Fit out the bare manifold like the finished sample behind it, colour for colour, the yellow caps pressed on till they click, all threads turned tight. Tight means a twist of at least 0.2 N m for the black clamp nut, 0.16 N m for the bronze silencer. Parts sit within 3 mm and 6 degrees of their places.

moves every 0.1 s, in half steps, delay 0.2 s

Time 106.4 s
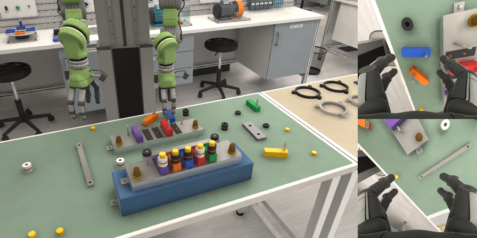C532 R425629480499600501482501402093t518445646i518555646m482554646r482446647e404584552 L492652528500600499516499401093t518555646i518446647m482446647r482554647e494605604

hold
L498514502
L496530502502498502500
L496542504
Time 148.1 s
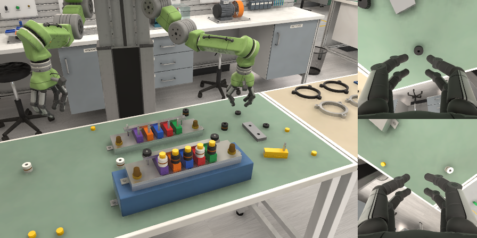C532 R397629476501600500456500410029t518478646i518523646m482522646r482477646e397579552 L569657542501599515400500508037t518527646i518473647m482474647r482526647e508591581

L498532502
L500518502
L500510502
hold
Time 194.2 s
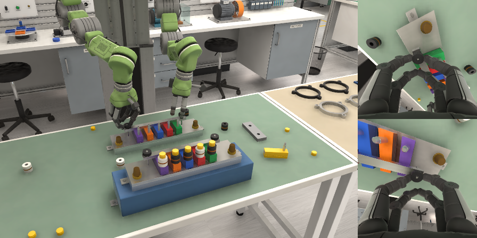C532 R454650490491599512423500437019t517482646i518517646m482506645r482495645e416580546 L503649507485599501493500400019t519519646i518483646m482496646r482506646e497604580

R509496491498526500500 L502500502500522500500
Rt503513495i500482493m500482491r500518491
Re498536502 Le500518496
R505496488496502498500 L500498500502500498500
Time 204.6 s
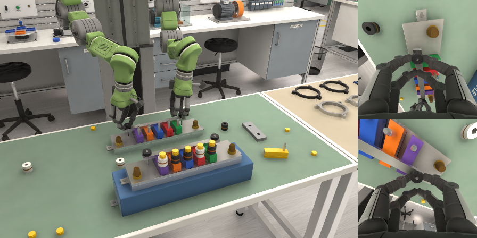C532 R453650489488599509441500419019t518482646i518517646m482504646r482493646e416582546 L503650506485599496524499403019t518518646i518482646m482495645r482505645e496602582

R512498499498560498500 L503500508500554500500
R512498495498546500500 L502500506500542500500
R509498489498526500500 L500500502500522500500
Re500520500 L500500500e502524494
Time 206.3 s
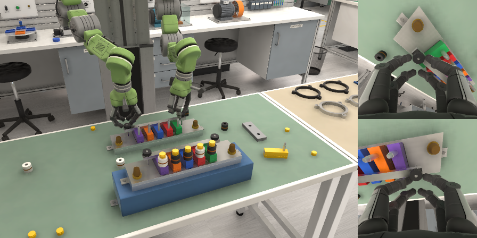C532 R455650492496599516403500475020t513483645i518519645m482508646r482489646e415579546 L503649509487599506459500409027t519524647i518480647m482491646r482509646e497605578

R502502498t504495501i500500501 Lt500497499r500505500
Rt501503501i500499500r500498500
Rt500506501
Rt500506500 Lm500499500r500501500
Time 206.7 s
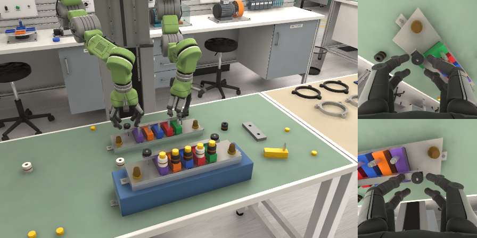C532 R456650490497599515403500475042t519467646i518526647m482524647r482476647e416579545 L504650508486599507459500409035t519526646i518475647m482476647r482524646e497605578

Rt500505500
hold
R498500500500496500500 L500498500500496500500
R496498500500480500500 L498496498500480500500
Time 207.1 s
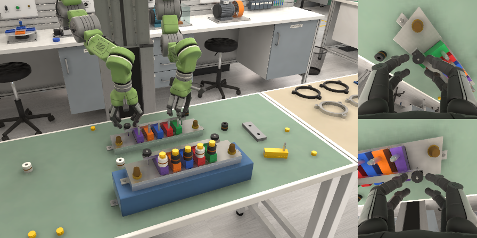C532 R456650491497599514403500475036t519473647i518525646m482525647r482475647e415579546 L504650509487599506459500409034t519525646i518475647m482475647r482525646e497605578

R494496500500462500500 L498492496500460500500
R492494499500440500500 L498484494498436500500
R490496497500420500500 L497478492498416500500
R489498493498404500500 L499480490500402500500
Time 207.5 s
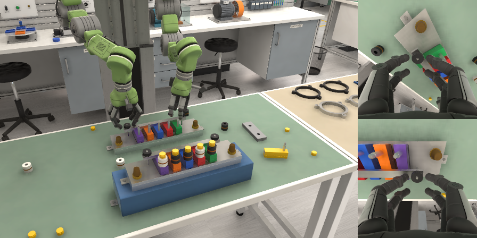C532 R455649490494599514410501456034t519475647i518525646m482525647r482475647e416579546 L503648507485599503480500402034t519525646i518475647m482475647r482525646e497605578

R491498491498396500500 L503486488500396500500
R493500490500394500500 L505494490500392500500
R495500488500394500500 L507498491500390500500
R499500488498394500500 L510502493500390500500
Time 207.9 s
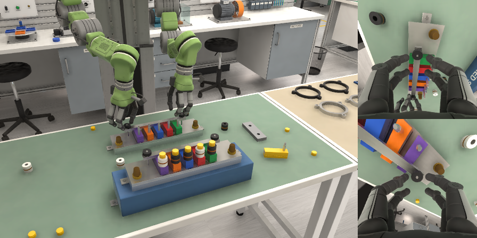C532 R453649488487599505463500407034t519475647i518525646m482525647r482475647e416582547 L504645505488599492552500414034t519525646i518475647m482475647r482525646e496603582

R501498488498394500500 L510504495498392500500
R503498488500392500500 L512500499498392500500
R505498490500392500500 L512494501500390500500
R510496493500394500500 L512496503500390500500
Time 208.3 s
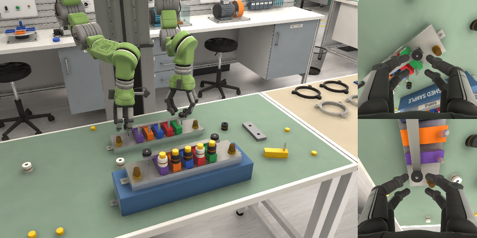C532 R453649485487599494541500409034t519475647i518525646m482525647r482475647e415587550 L507646503497599485598500480034t519525646i518475647m482475647r482525646e495602585

R510490493498394500500 L510498505500390500500
R510482497498394500500 L511506509500392500500
R512478499500392500500 L509512511500392500500
R512484501500392500500 L507516514498390500500
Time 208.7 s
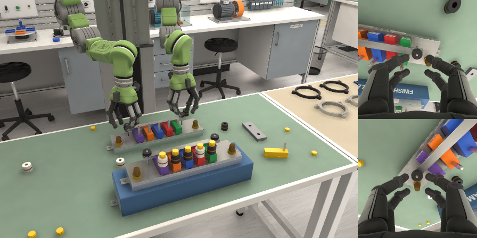C532 R455648483494599486590500457034t519475647i518525646m482525647r482475647e412592553 L510645503508599487586500551034t519525646i518475647m482475647r482525646e495599586

R512494503500394500500 L503516514498390500500
R513500507500394500500 L501510516500390500500
R511500509500392500500 L499502516500390500500
R509498511498392500500 L495500514500390500500
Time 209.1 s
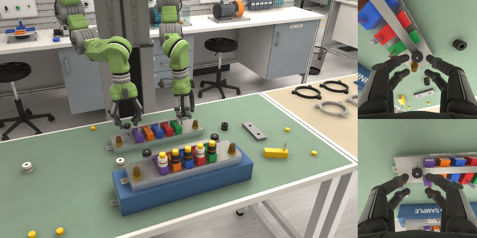C532 R459645483507599487590499545034t519475647i518525646m482525647r482475647e411594554 L512649506515599498511500599034t519525646i518475647m482475647r482525646e495596584

R507498514498394500500 L493500515500390500500
R503498514500396500500 L491498513498392500500
R501498514500398500500 L489498511498390500500
R499500514500412500500 L487498509500390500500
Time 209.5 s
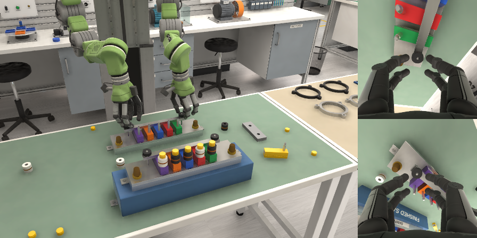C532 R461645486515599495530500595034t519475647i518525646m482525647r482475647e410595553 L511649510511599510435500576034t519525646i518475647m482475647r482525646e495590580

R499502510500430500500 L486498507500396500500
R497518508500446500500 L488498503500410500500
R496530506500462500500 L490500501500428500500
R498522504500480500500 L492500501500444500500
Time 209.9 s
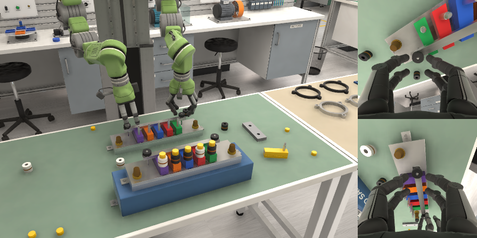C532 R461646488514599505469500595034t519475647i518525646m482525647r482475647e412596550 L508649511501599515400500506034t519525646i518475647m482475647r482525646e496584578

Re502532498 L494502500500458500500e500532502
Re500530498 L496502500500478500500
Re500526498
R498500502500500500500r500499500
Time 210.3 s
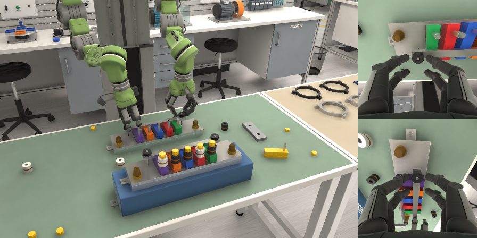C532 R461650489514599507457500590034t519475647i518525646m482525647r482476647e412598549 L506649511496599514405500470034t519525646i518475647m482475647r482525646e496584578

hold
Lt500498500i500503500m500503500r500498500
Lt500496500i500505500m500505500r500495500
Rr500499500 Lm500505500
Lt500496500i500505500m500505500r500495500
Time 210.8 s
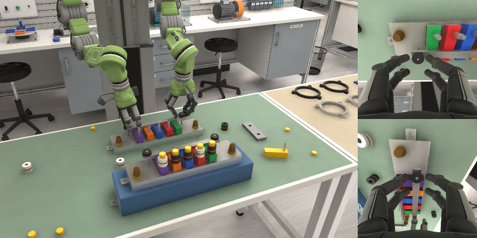C532 R461650489514599507457500590034t519475647i518525646m482525647r482475647e412598550 L506650511495599514405500468032t519524646i518476647m482476647r482524646e496586578

Lt500496500i500505500m500505500r500495500
Lt500496500i500505500m500505500r500495500
Rr500498500 Lt500501500i500501500m500506500r500495500
Lm500506500r500495500
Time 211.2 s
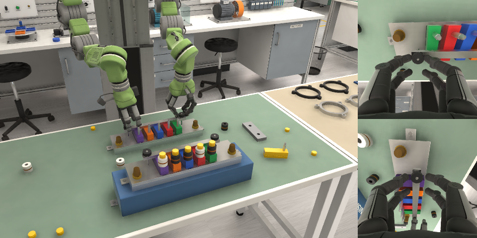C532 R461650489514599507457500590034t519475647i518525646m482525647r482475646e412598550 L506650511495599514405500468023t519520646i518481647m482482647r482518646e496586578

Li500500499m500506500r500495500
Rr500498501 Lm500506499r500495500
Lm500506500r500495500
Lm500505500r500495500
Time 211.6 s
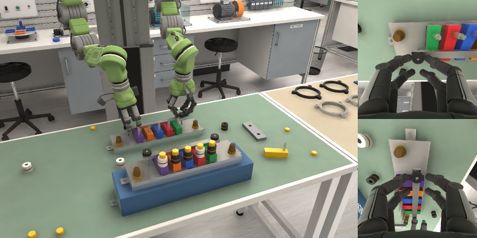C532 R461650489514599507457500590034t519475647i518525646m482525647r482475646e412598550 L506650511495599514405500468025t519522646i518481647m482488647r482513646e496586578

Lm500505500r500495500
Lr500495500
Lt500497500i500505499m500505498r500496498
Lt500491498i500513496m500512494r500489494
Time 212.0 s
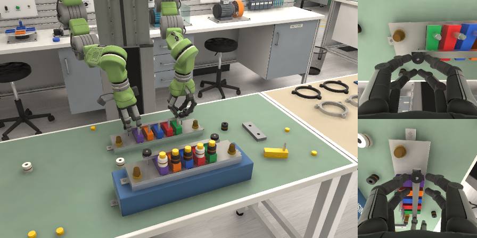C532 R461650489514599507457500590034t519475647i518525646m482525647r482475647e412598550 L506650511495599515405500468025t519522646i518481647m482494647r482508647e496586578

Lt500487495i500519492m500519489r500482490
Lt500487495i500519492m500519489r500482490
L498498502500502500500t500486495i500520492m500520490r500481491
L502498504498520500500t500487495
Rr500498500 L504498504498542500500
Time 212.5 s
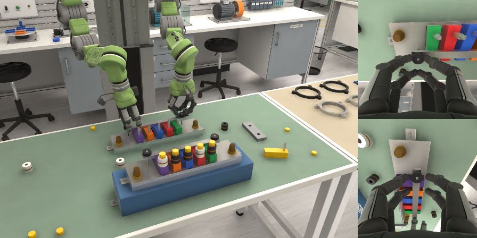C532 R461650489514599507457500590034t519475647i518525646m482525647r482475647e412598550 L506650511495599515405500468020t519519646i518483646m482496646r482506646e496586578

L506498504500564498500r500481490
L510498501500584498500
L512498499500598500500
Rr500498500 L512498497500606500500
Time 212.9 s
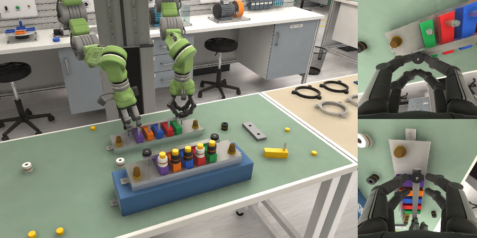C532 R461650489514599507457500590034t519475647i518525646m482525647r482475647e412598550 L508650511501599515400500505020t519519646i518483646m482496646r482506646e496587578

L510498495500608500500
L510498493500610500500
L507498491500610500500
L503498490500610498500
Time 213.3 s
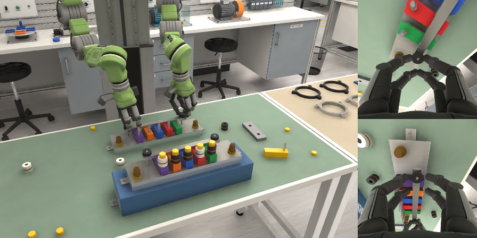C532 R461650489514599507457500590034t519475647i518525646m482525647r482475646e412598550 L511650509511599510433500575020t519519646i518483646m482496646r482506646e495592580

L501498488500610498500
L499498488500612500500
L497498490500610500500
L493500490500610500500
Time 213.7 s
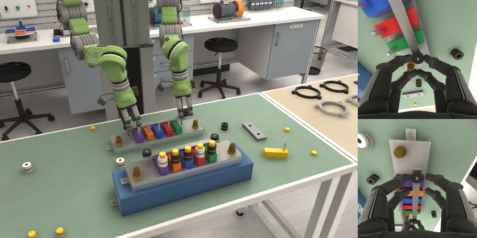C532 R461650489514599507457500590034t519475647i518525646m482525647r482475646e412598550 L511650507515599500499500600020t519518646i518483646m482496646r482506646e495597583

L491500493502610500500
L490498495500610500500
L490500497500612500500
L488500497500610498500
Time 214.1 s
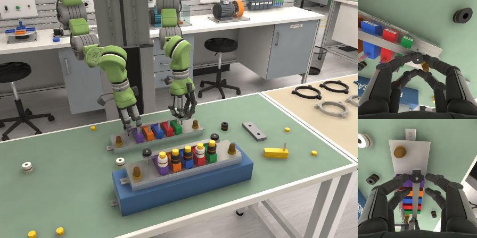C532 R461650489514599507457500590034t519475647i518525646m482525647r482475646e412598550 L510650504510599489573500568020t519518646i518482646m482496646r482506646e495600586

L488500501500610498500
Rr500498501 L488500503500610500500
L488498505500610500500
L488498507500610500500i501521491
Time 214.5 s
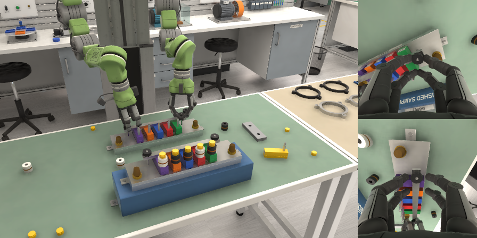C532 R460650489514599507457500590034t519475647i518525646m482525647r482475646e412598550 L506650503497599485598500481020t519518646i518483646m482496646r482506646e495602587

L491498511500610500500
Rr500499500 L491498513500612500500
L493498513500610500500
L497498514500604500500
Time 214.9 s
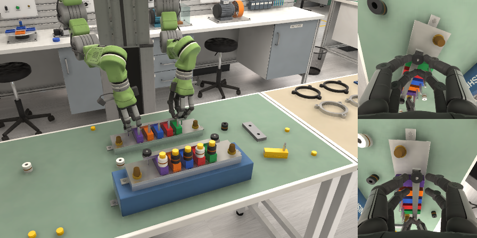C532 R461650489514599507457500590034t519475647i518525646m482525647r482474647e412598550 L504650505487599492552500415019t519518646i518483646m482496646r482506646e496603584

L499498512500590500500
L499498510500572498500
Rr500499500 L499498508500556498500t499490497i501517493m500517491r500484492
L498498506500542500500t499491497i501515494m500515492r500486493
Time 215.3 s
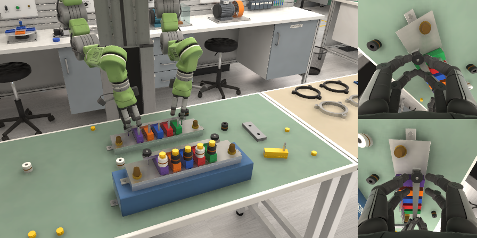C532 R461650489514599507457500590034t519475647i518525646m482525647r482475647e412598550 L503650507485599501489500401019t519518646i518483646m482496646r482506646e497603580

L498498504500524500500t499492497i501513495m500513493r500488494
Lt500491497i501515494m500515492r500486493
Lt500489496i501517493m500517491r500484492
Lt500488495i501519492m500519490r500482490
